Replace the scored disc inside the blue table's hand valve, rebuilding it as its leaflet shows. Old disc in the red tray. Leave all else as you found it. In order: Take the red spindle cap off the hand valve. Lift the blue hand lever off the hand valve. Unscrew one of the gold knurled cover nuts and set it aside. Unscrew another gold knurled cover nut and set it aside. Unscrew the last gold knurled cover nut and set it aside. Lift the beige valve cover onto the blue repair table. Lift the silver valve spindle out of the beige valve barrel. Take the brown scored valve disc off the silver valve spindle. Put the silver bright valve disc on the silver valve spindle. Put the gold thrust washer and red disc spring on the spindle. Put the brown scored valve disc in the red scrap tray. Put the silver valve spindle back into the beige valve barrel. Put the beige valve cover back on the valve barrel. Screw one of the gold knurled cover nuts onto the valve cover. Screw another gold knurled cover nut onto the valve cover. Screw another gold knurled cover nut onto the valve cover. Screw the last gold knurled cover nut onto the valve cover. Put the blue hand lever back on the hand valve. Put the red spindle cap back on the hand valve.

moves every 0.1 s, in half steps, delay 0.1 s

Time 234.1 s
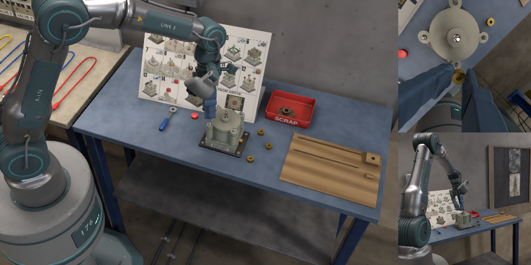C548 R508729471503598479515479403018e426627448

R502534498
R500524498
R496516498
R496512498
R498506500
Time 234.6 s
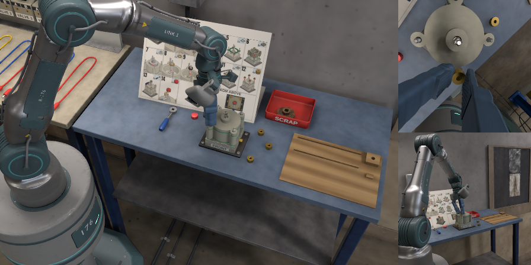C548 R509737470503598479515479403018e429628449

hold
hold
hold
R498502498
R498508498500508500500
R492506500500548500500
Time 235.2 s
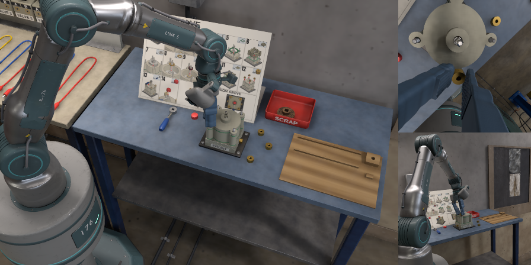C548 R509738470503598479515479403018e430629450

R488500501500592500500
R488498505500616500500
R488498507500620500500
R490498508500620498500
R490498510500620498500
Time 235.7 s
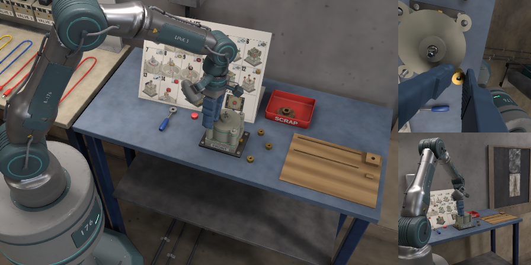C548 R507739471488598483444479420018e435632450

R495498512500620498500
R497498514500620500500
R499500514500620500500
R501500514500620498500
R505500514500620498500
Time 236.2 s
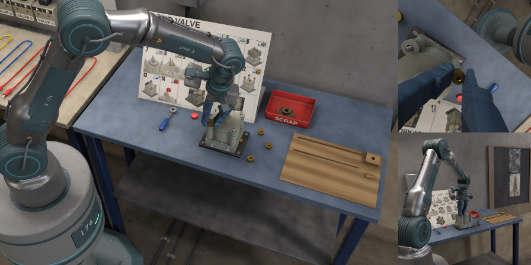C548 R505739473479598502403479513018e438633446

R507500512500620500500
R508500510500620500500
R510500508500620500500
R510500506500620500500
R512500501500620498500
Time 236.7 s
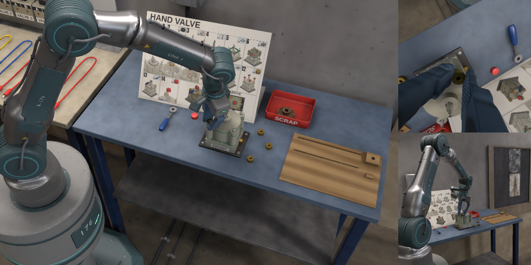C548 R507739476492598519467479592018e432629442

R512500499500620498500
R510500498500620500500
R510500494500616500500
R508500494500612500500
R506500492500608500500
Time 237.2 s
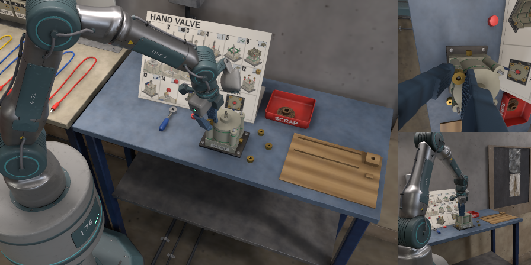C548 R510739475514598515565480573018e424625442

R504500490500606500500
R502500490500606498500
R499500488498606498500
R497500488500610500500
R493500488500614500500
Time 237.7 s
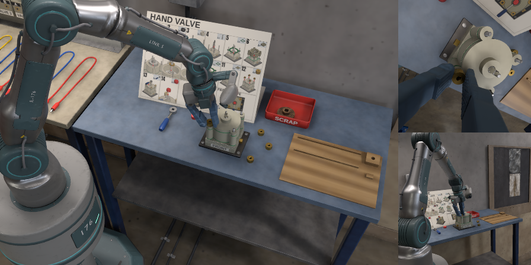C548 R511739473520598497597479488018e423625445

R494500490500600498500
R496500494500558498500
hold
hold
R500500500500500500511
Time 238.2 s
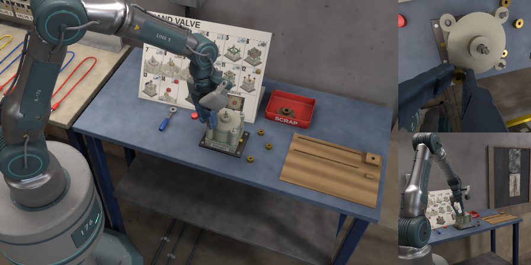C548 R510739471514598485569480430018e426626448

hold
hold
R498500498
R496496498500498498500
R500490498500486498500
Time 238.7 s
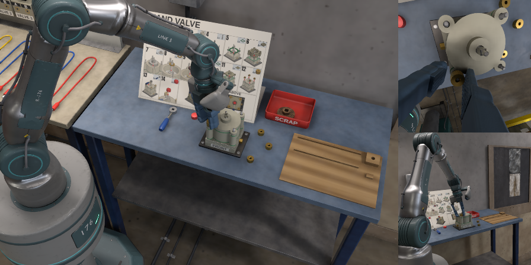C548 R511740471514598485568480430029e426627448

R504484498500470500500
R506486502500438500500
R506492510500406500500
R503498512500392500500
R499498514502390500500
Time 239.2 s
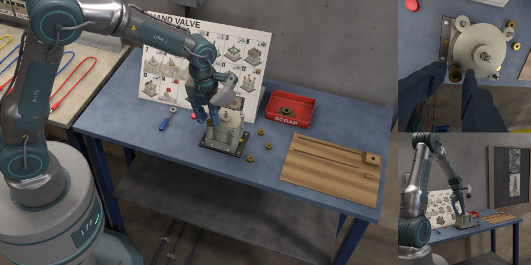C548 R512738472519598492591479465029e424625446

R497496514502392500500
R495496512502394500500
R490498510502392500500
R488498511502390498500
R486496511502388498500
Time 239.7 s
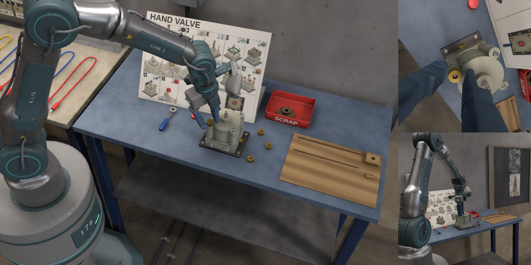C548 R512738475516598512580480556029e423624442

R484496507500384500500
R484496503500382500500
R482498501502382500500
R480498497502382502500
R482496495502382502500
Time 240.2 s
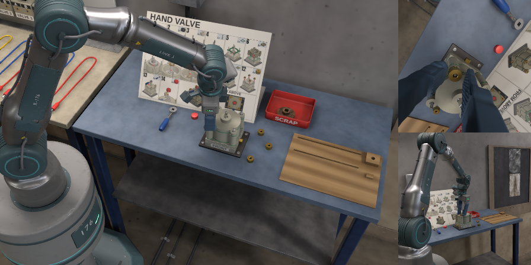C548 R508738477499598520492480598029e429627442

R486496491500384500500
R487496487500384500500
R487498487500382500500
R491498484500382500500
R495498484500384500500
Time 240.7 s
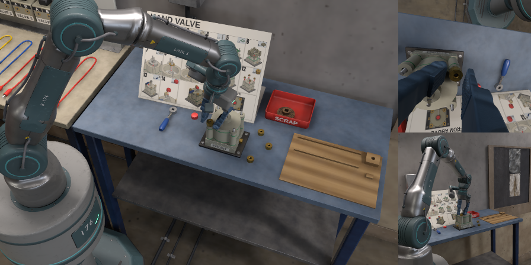C548 R505738475481598508411480540029e435631445

R499496482500384502500
R501498484500384500500
R503498484500384500500
R505496486498384500500
R510496490498382500500
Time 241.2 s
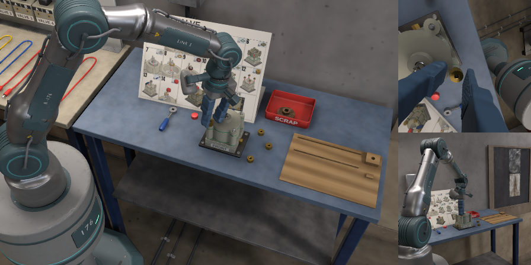C548 R505738471483598488422480441029e435632448

R512500493500390500500
R510506498500410498500
R506512500500436498500
R502506502500468500500
R500500500500490500500
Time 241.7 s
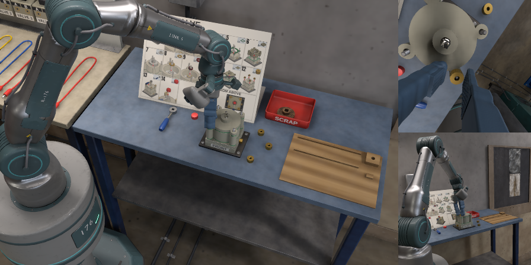C548 R508739470499598479495479402029e432630450

hold
hold
R496500498500502500471
hold
hold
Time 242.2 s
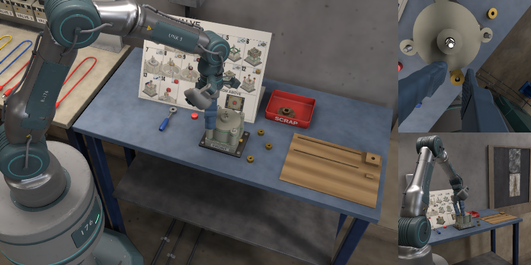C548 R509739470500598480500480402028e432630450

R498498500
hold
hold
R496496498500518498500
R492496498500562498500
R488496501500600500500
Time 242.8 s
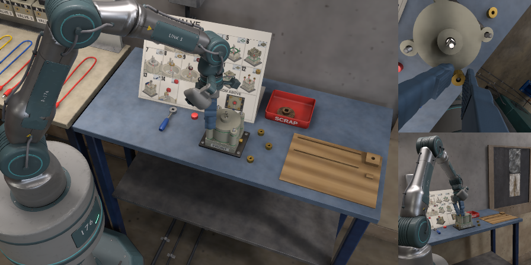C548 R508740470499598479495479402019e432630450

R486496503500614500500
R488496507500616500500
R490496508500618500500
R492496510500618500500
R495496512500616500500
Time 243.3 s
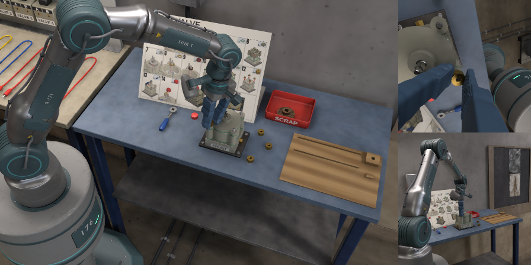C548 R506740471482598490416479449018e437633449

R497498512500616500500
R501498514500616500500
R503498512500616500500
R507498512500616500500
R508498510500616500500
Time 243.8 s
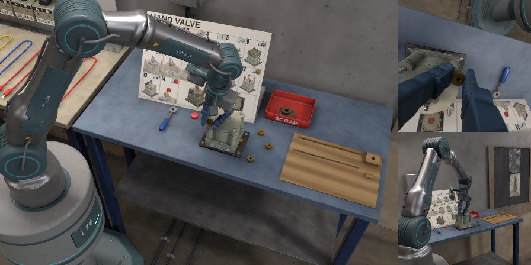C548 R506740474482598510415479548018e436631444

R510498508500616500500
R512498505500616500500
R512500503500616500500
R512500501500616500500
R512500497500616500500
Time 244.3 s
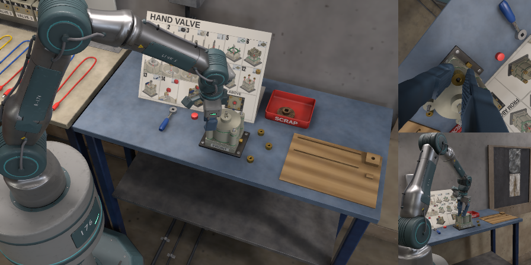C548 R508740476500598521501479598018e429627441

R512500495500614498500
R510500494498610498500
R508500492500608500500
R506500490500606500500
R503500488500604498500
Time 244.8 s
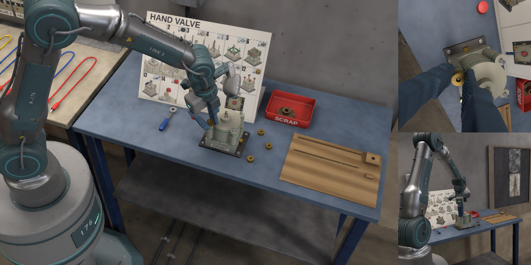C548 R511740475517598510584480550019e423624443

R501500488500604498500
R499500488500606498500
R497500486498610498500
R493500488498612500500
R496500490498582498500
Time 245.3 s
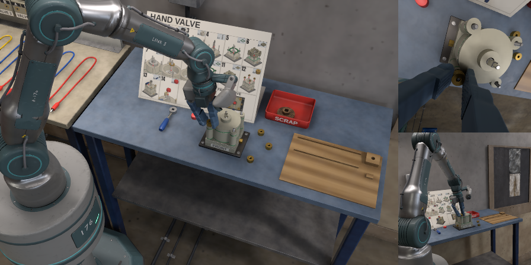C548 R511740472519598492589480459018e424625446

R498500494500536498500
hold
hold
R500500498498500500510
hold
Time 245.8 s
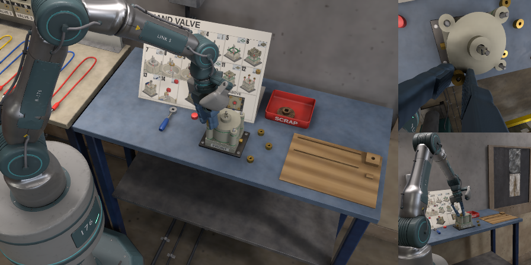C548 R510740471514598486568480430018e426627448

hold
R496500498500498498500
R496496498500494498500
R500490498500480500500
R506484500500458500500
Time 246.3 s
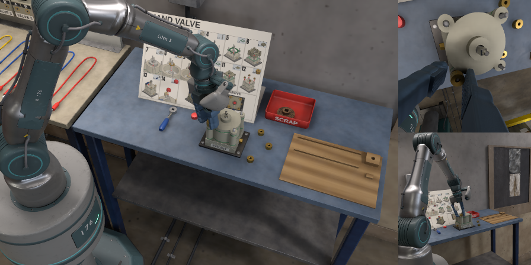C548 R511740471515598485569479431029e426627448

R506486504500424500500
R502494510500398500500
R501498512500390500500
R499496512502392500500
R497496514502392500500
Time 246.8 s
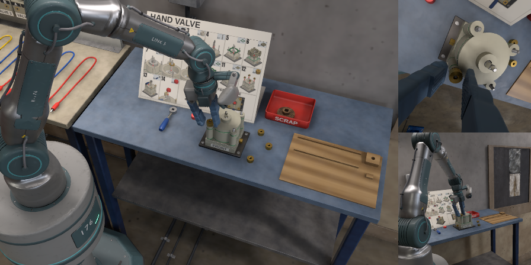C548 R512738473520598498597479491029e423625445

R493496512502392500500
R491498512502392500500
R488498511502390500500
R486498509502386500500
R482496507502384500500
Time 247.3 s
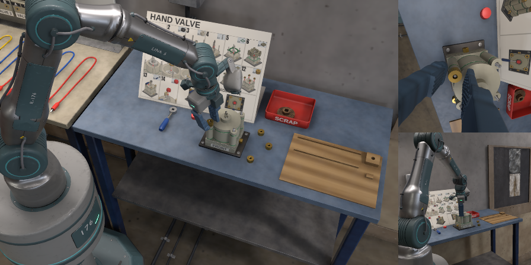C548 R511738476513598516562480576029e425625442

R482496503502382500500
R482496499502382500500
R482496495500382500500
R482498491500382500500
R486498491500382500500
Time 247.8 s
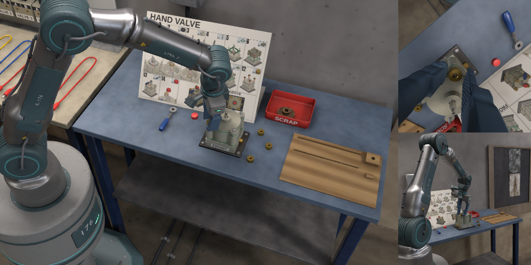C548 R507738477492598519464480591029e431628442

R487498487502384500500
R489496484500384502500
R491496482500384502500
R497498484500382500500
R501498484500382500500
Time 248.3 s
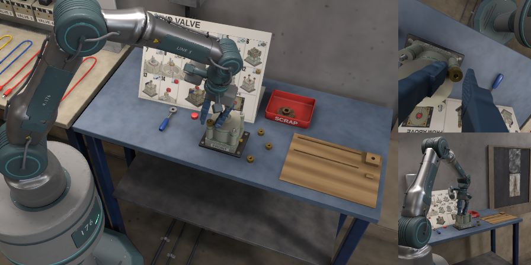C548 R505738473479598503403479512029e436632446

R501498486500384500500
R505498484500384500500
R507496486500384500500
R510496490500384500500
R512502495500398498500
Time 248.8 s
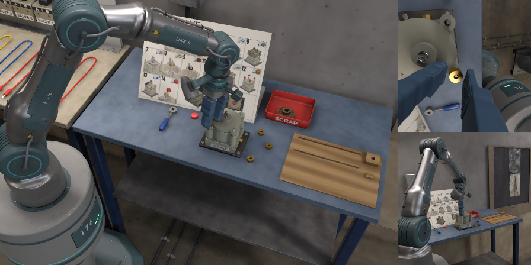C548 R506738470487598484443479421029e435632449

R510510500500418498500
R506510502498448498500
R500504500
R496502500500496500500
hold
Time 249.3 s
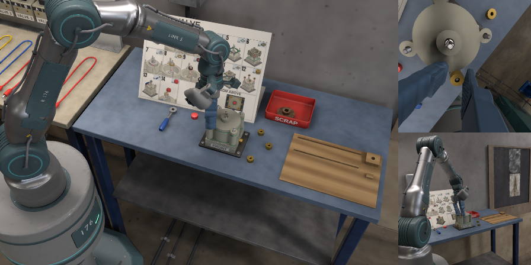C548 R509739470500598479499479402028e432630450

hold
R494502498500502500472
hold
R496500498
hold
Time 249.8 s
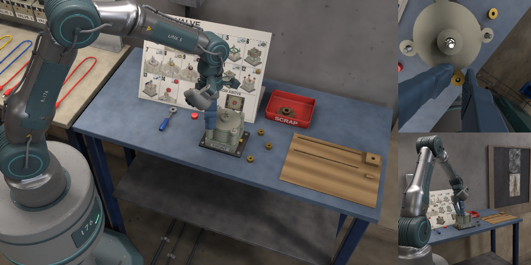C548 R509740470500598480500480402019e431630450

R496498496498502500500
R494498498498534500500
R488498499500580500500
R486498503500610500500
R486498505500618500500
